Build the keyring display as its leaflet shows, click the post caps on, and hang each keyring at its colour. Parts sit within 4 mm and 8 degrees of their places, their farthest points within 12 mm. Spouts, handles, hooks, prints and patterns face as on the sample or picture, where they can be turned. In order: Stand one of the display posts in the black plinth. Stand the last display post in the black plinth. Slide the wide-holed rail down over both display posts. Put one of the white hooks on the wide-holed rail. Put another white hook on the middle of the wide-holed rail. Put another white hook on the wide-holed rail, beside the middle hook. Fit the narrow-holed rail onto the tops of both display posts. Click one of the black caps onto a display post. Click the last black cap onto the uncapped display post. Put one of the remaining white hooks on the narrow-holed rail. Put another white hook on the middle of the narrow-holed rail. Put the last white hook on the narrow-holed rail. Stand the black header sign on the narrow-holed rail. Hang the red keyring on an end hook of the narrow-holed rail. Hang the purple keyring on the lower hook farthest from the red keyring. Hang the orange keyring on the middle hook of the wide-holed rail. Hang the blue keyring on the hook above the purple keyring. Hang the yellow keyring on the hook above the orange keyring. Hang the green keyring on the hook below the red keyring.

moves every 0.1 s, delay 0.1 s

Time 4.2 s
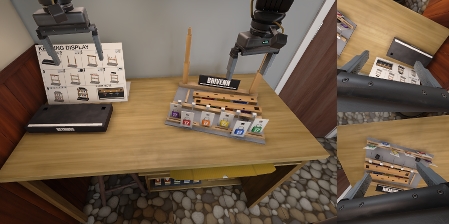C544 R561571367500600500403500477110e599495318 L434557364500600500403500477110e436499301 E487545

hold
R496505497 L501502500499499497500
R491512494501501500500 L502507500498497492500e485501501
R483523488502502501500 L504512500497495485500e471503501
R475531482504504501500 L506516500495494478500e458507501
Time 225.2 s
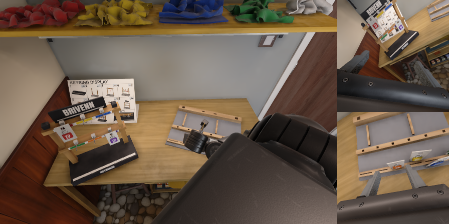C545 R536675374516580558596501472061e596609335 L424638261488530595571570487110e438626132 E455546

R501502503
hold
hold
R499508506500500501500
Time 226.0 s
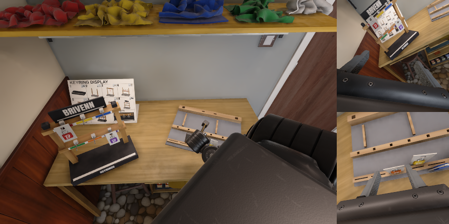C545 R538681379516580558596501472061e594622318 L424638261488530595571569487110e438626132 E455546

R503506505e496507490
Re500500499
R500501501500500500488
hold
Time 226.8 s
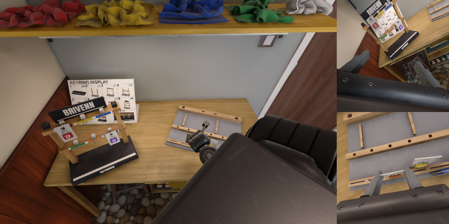C545 R539685381517580558596500472051e591628309 L424638261488530595571569487110e438626132 E455546

R500489500
R498478499
R488471498500498500500
R475473495499497500500
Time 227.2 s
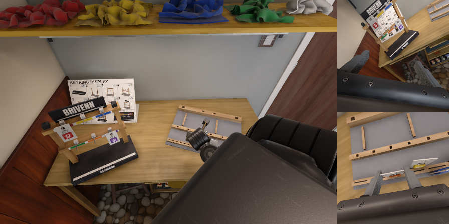C545 R539680381516580558596500472051e593625313 L424638261488530595571570487110e438626132 E455546

R456476491499494500500
R442479488499491501500
R431482485498488501500
R426485482497487501500
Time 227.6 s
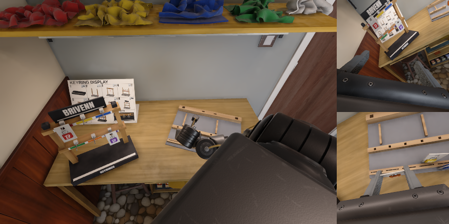C545 R522671377511580559598501481051e590614335 L424638261488530595571570487110e438626132 E455546

R423486480497485501500
R424487480498483502500
R425488479499482502500e450516506
R425488477500482502500
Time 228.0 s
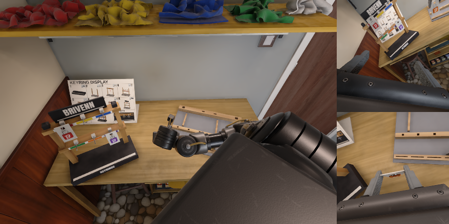C545 R493666370498582557600502501051e572619341 L424638261488530595571569487110e438626132 E455546

R426487476501482501500
R426488475501481501500
R426488475502481500500
R427490476502483500500
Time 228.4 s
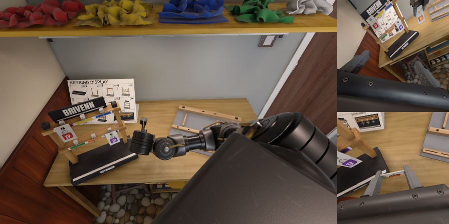C545 R465661361483581556597502525051e552624342 L424638261488530595571569487110e438626132 E455546

R427490478503485500500
R426491480502486500500
R429491484502490500500
R435493488501494500500
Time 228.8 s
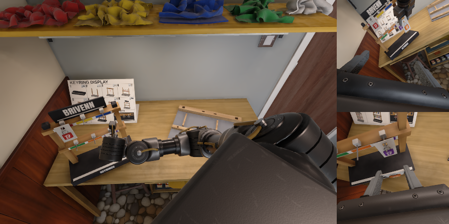C545 R437658353473579554590500544051e529626338 L424638261488530595571570487110e438626132 E455546

R450496497
R466499503
R483501509500500501500
R492501509
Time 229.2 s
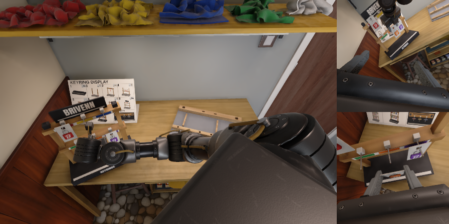C545 R419656352472579554589500546051e511625333 L424639261488530595571569487110e438626132 E455546

R498501506
hold
hold
hold
